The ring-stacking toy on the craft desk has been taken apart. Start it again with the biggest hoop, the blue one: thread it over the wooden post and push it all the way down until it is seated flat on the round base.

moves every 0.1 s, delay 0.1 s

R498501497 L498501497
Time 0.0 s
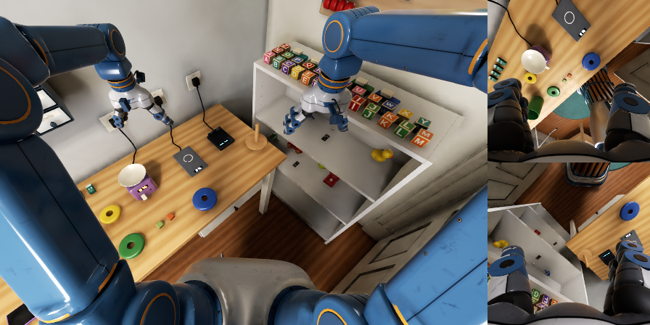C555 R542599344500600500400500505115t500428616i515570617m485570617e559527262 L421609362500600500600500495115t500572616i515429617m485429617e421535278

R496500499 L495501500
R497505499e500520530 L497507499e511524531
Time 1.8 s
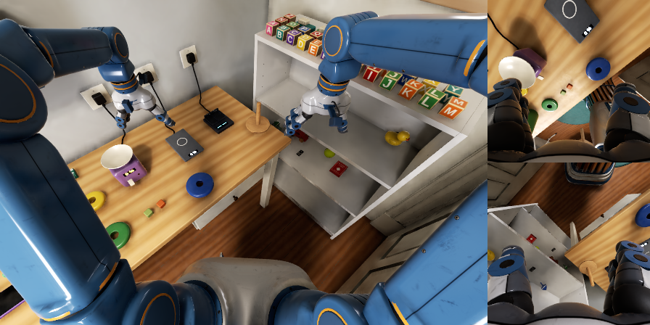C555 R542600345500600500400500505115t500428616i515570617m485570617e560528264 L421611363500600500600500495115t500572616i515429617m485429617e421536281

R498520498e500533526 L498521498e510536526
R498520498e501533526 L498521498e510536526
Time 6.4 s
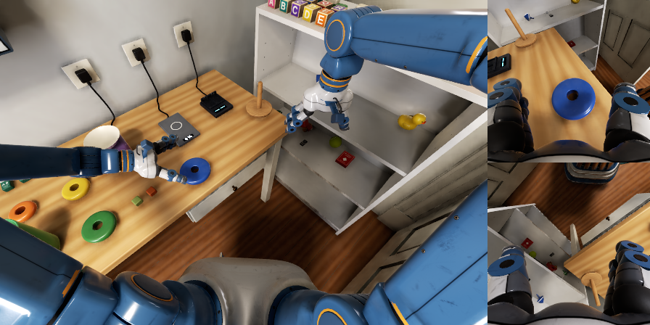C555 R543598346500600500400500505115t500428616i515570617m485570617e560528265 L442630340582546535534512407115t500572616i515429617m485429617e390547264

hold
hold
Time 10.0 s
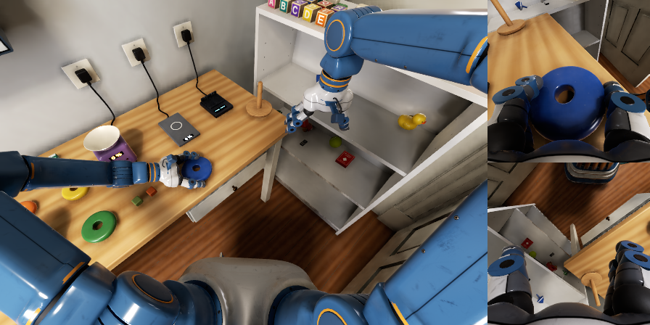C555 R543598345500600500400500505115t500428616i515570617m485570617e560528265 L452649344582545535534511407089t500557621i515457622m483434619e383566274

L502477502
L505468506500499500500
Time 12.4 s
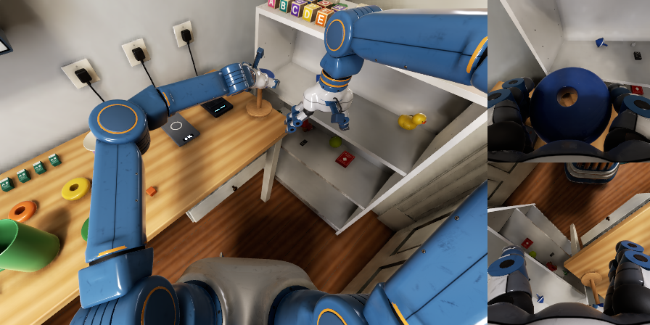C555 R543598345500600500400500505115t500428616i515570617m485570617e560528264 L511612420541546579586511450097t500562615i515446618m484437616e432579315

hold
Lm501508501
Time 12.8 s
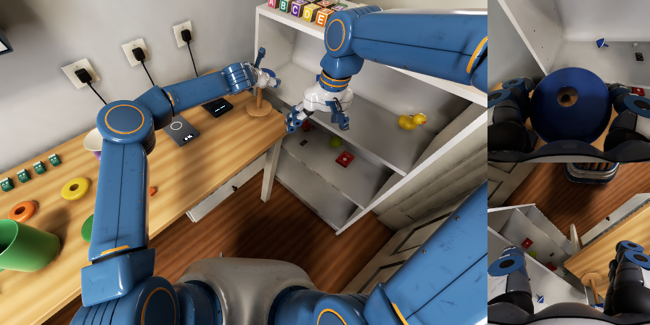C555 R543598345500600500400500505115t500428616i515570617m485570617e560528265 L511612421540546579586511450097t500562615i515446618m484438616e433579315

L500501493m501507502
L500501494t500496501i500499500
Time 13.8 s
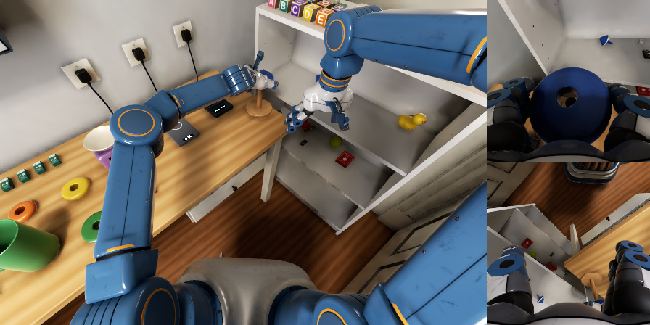C555 R543598345500600500400500505115t500428616i515570617m485570617e560528264 L511618426541546579585511449097t500561615i515447618m484438616e436584317

L499518491t500496501m502507502
L498524491500498499500
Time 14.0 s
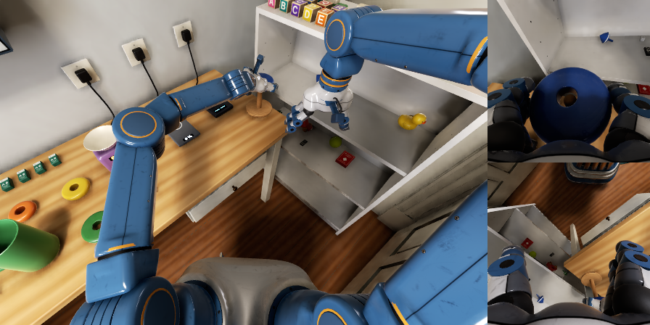C555 R543598345500600500400500505115t500428616i515570617m485570617e560528264 L511622426541545579585511449097t500561615i515446618m484437616e436586317

L497532491i500499500m501507501e525534507
L497537491499499500500e526539507
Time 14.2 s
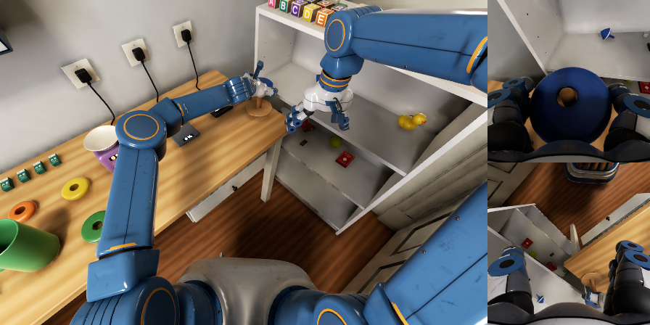C555 R543598345500600500400500505115t500428616i515570617m485570617e560528265 L511627426540545580586512450097t500562615i515446618m485437616e436588318

L497538491e529534506
L498535491500501501500t500495501e530530505
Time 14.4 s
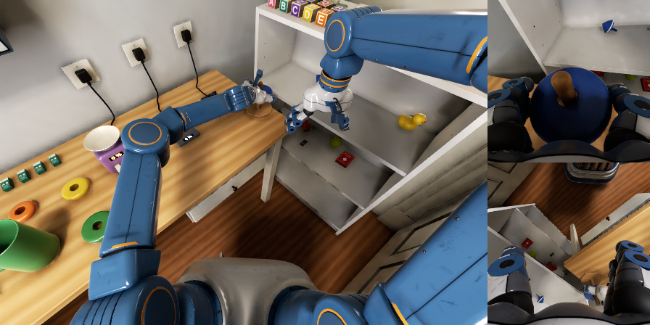C555 R543598345500600500400500505115t500428616i515570617m485570617e560528264 L511637426540546579586511450097t500562615i515446618m484438616e436596319

L498530490
L497526490501500501500
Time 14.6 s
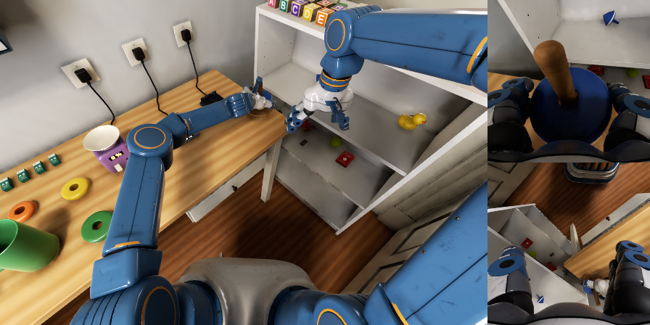C555 R543598345500600500400500505115t500428616i515570617m485570617e560528264 L511643426541546579586511449097t500562615i515446618m484438616e436600319

L498519490
L498514490t500496501
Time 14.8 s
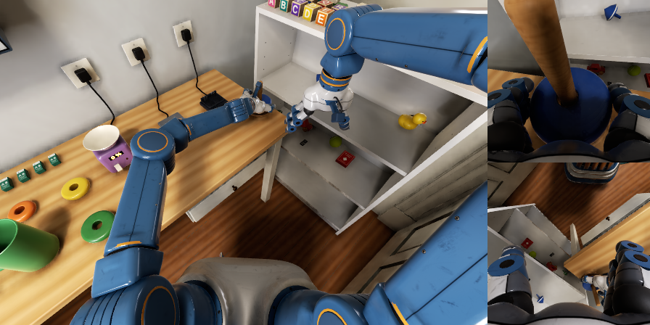C555 R543598345500600500400500505115t500428616i515570617m485570617e560528264 L511646426541545579586511450097t500562615i515446618m484438616e437604319

L497511490
L497510490
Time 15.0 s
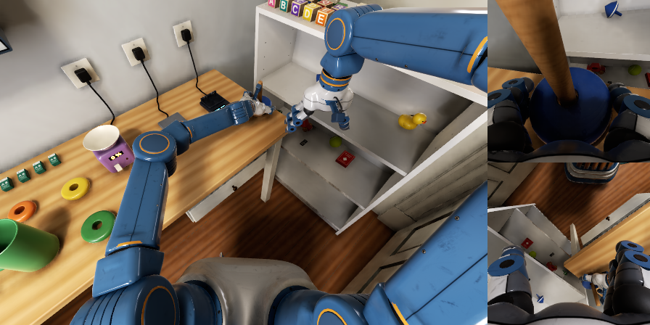C555 R543598345500600500400500505115t500428616i515570617m485570617e560528265 L511647426541545579586511450098t500562615i515446618m485438616e437605319

hold
hold
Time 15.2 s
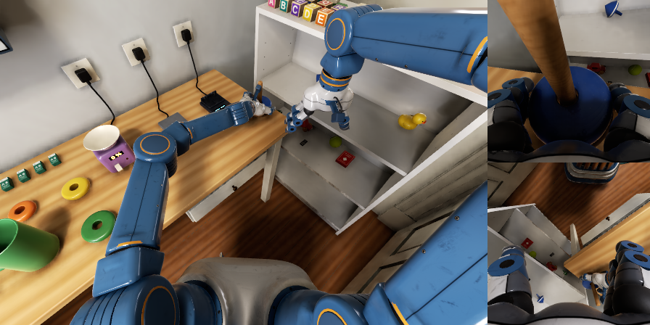C555 R543598345500600500400500505115t500428616i515570617m485570617e560528265 L511648426541545579586511450097t500562615i515446618m486438616e437605319

Li500499500
hold
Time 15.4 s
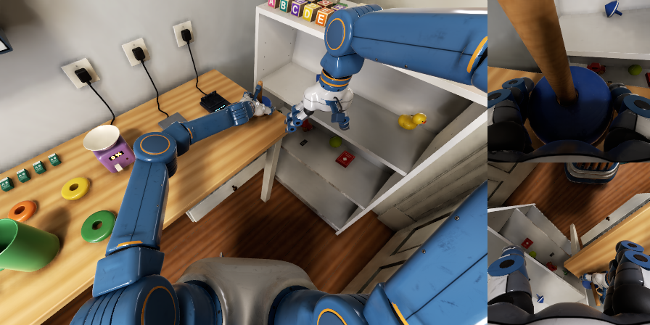C555 R543598345500600500400500505115t500428616i515570617m485570617e560528265 L511648426541545579586511450097t500562615i515446618m486438616e437605319

Lt500498501m499503501
L497506490500501503500t500499500i500501500m500501500
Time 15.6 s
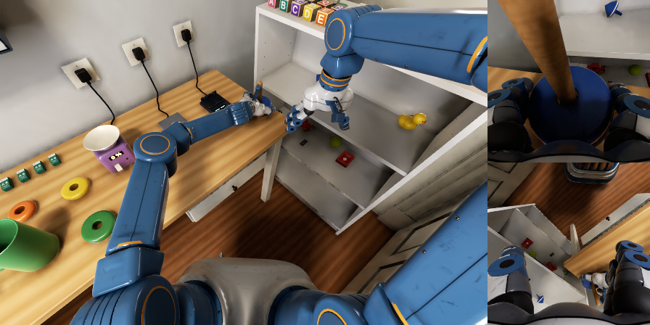C555 R543598345500600500400500505115t500428616i515570617m485570617e560528265 L511648426541545579586511450098t500562615i515445618m486438616e437605319

L497505490t500501500i500499500m500499500
Lt500502500i500498500m500498500
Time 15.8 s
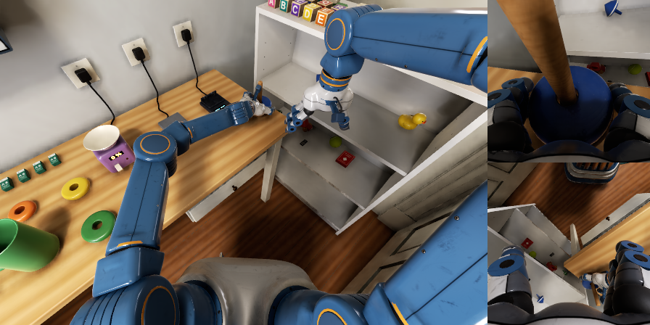C555 R543598345500600500400500505115t500428616i515570617m485570617e560528265 L511648426541546579586511449099t500563615i515445618m486437616e437605319

L497504490501500502500t500502500i500497500m500497500
Lt500503500i500496500m500497500
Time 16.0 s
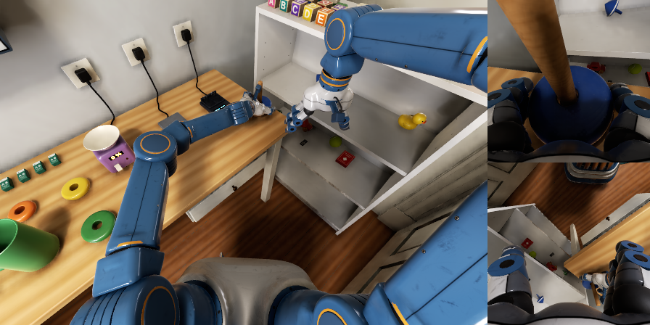C555 R543598345500600500400500505115t500428616i515570617m485570617e560528265 L511648426541545579586511450102t500565615i515444618m486436616e437605319

L497504488t500508500i500489500m500494501
L496503485500500501500t500507501i500489501m499496502
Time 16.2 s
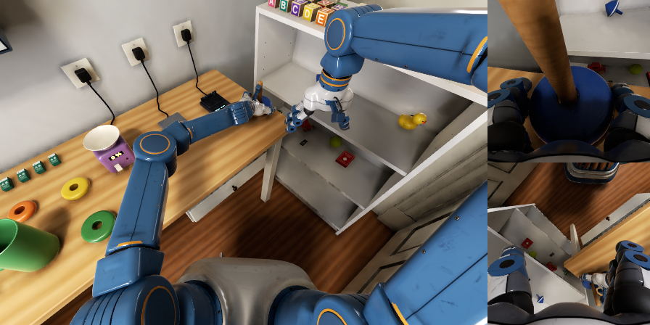C555 R543598345500600500400500505115t500428616i515570617m485570617e560528264 L511648426540545579586511450108t500567615i515440618m486433616e437605319

L492500480499500500500t500503501i500492500
L489495474t500501500i500495499m499499501
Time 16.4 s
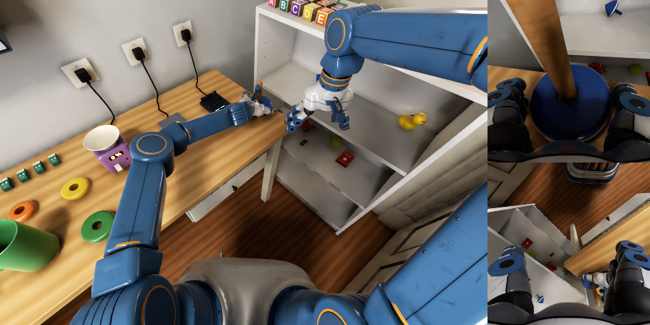C555 R543598345500600500400500505115t500428616i515570617m485570617e560528264 L509647423541545580586511450115t500572615i515432618m485430617e433605318

L486488471500500501500i500497499
L486482469
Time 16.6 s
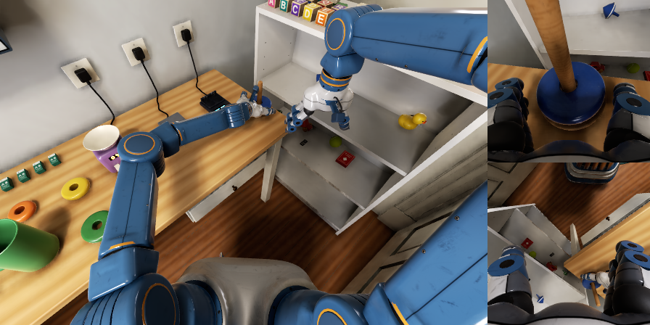C555 R543598345500600500400500505115t500428616i515570617m485570617e560528264 L506643418540545580586512450115t500571616i515431618m485429617e426603317

L486476470499500500500
L487473473
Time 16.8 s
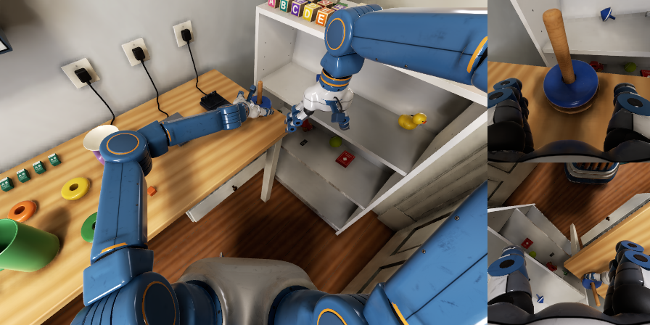C555 R543598345500600500400500505115t500428616i515570617m485570617e560528265 L503637412540544580586512450115t500572615i515429617m485429617e419598314

L489472477
L491473481
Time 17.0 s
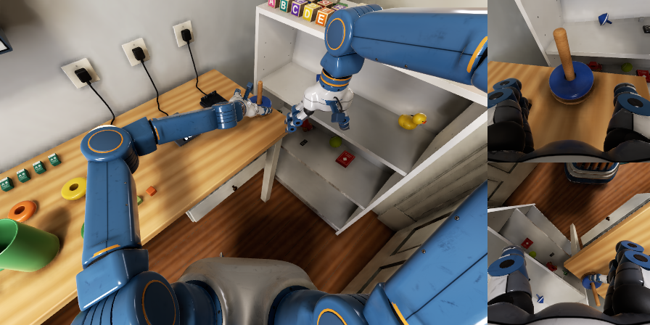C555 R543598345500600500400500505115t500428616i515570617m485570617e560528265 L501630407540545580586512450115t500572615i515429617m485429617e415592312

L492479486e510490503
L495487491e516497507
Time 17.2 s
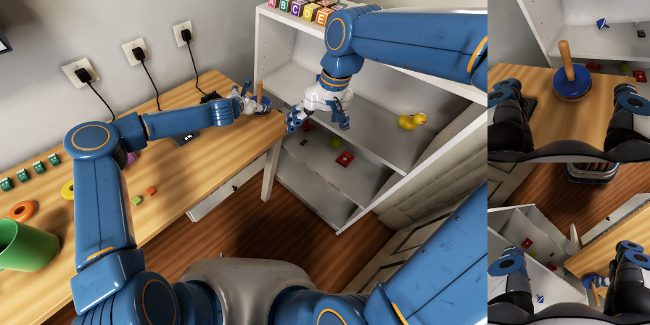C555 R543598345500600500400500505115t500428616i515570617m485570617e560528265 L500626405540545580586512450115t500572615i515429617m485429617e413589311

L497495494e520498509
Le521502510
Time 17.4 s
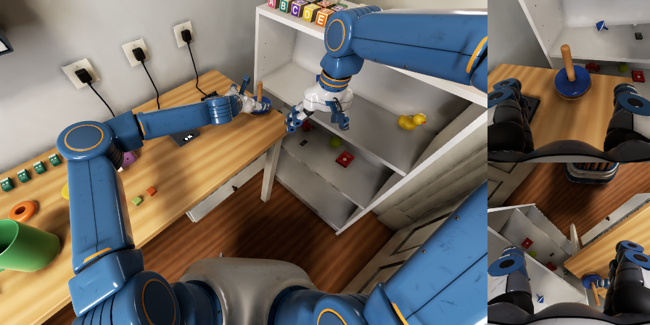C555 R543598345500600500400500505115t500428616i515570617m485570617e560528265 L499624404540545580586512450115t500572615i515429617m485429617e411588310

hold
hold
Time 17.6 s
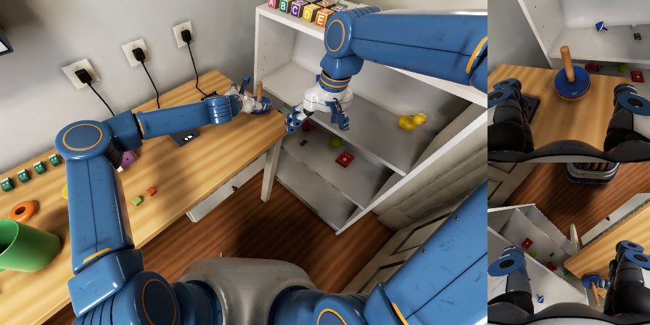C555 R543599345500600500400500505115t500428616i515570617m485570617e560528265 L499623404540545580586512450115t500572615i515429617m485429617e411588310

hold
hold
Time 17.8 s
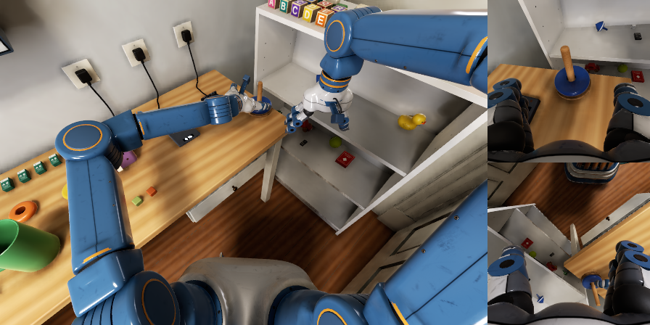C555 R543599345500600500400500505115t500428616i515570617m485570617e560528265 L499623404540545580586512450115t500572615i515429617m485429617e411588310

hold
L499501498
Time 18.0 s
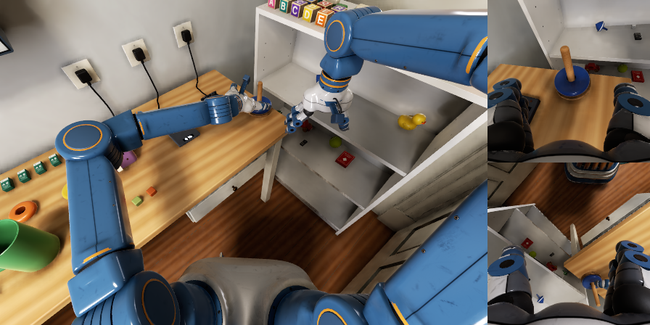C555 R543599345500600500400500505115t500428616i515570617m485570617e560528265 L499623404540545580586512450115t500572615i515429617m485429617e411588310

hold
L499501498
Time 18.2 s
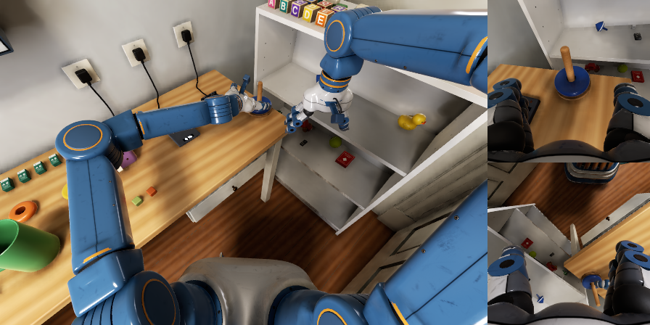C555 R543599345500600500400500505115t500428616i515570617m485570617e560528265 L499623404540545580586512450115t500572615i515429617m485429617e411588310

hold
hold
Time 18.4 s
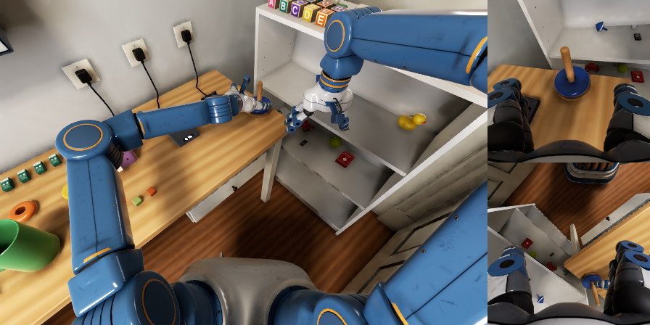C555 R543599345500600500400500505115t500428616i515570617m485570617e560528265 L500623404540545580586512450115t500572615i515429617m485429617e411587310

hold
hold
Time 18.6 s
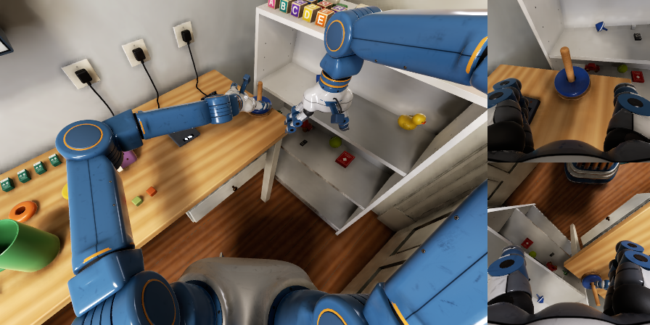C555 R543599345500600500400500505115t500428616i515570617m485570617e560528265 L500623404540545580586512450115t500572615i515429617m485429617e411587310

hold
hold
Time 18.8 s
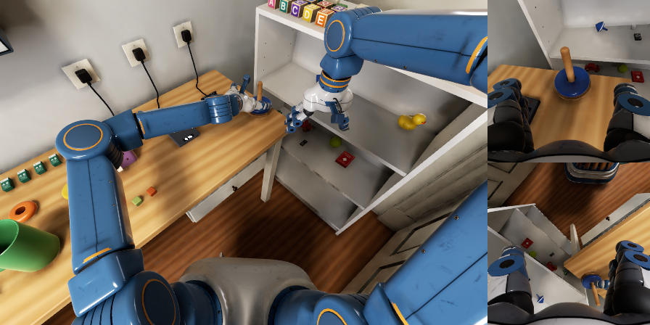C555 R543599345500600500400500505115t500428616i515570617m485570617e560528265 L500623404540545580586512450115t500572615i515429617m485429617e411587310

hold
hold
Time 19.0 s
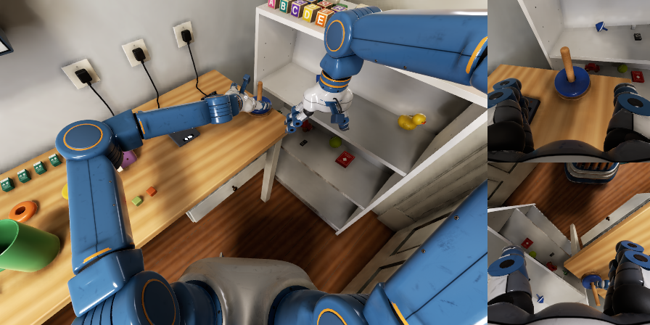C555 R543599345500600500400500505115t500428616i515570617m485570617e560528265 L499623404540545580586512450115t500572615i515429617m485429617e411587310

hold
hold
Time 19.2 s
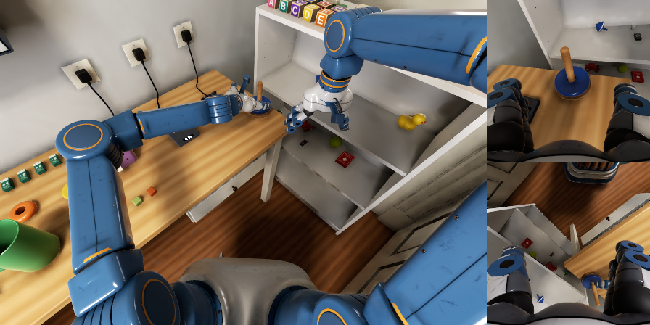C555 R543599345500600500400500505115t500428616i515570617m485570617e560528265 L499623404540545580586512450115t500572615i515429617m485429617e411587310

hold
hold
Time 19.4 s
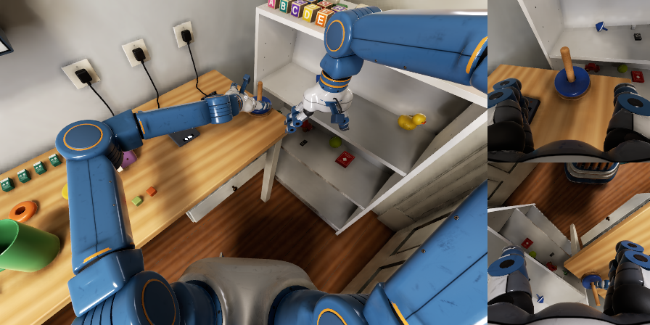C555 R543599345500600500400500505115t500428616i515570617m485570617e560528265 L499623404540545580586512450115t500572615i515429617m485429617e411587310

hold
hold
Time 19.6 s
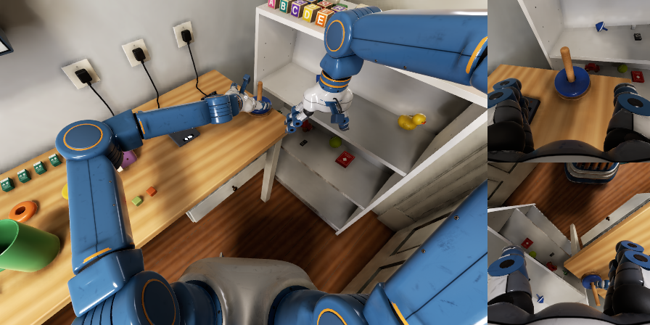C555 R543599345500600500400500505115t500428616i515570617m485570617e560528265 L499623404540545580586512450115t500572615i515429617m485429617e411587310

done
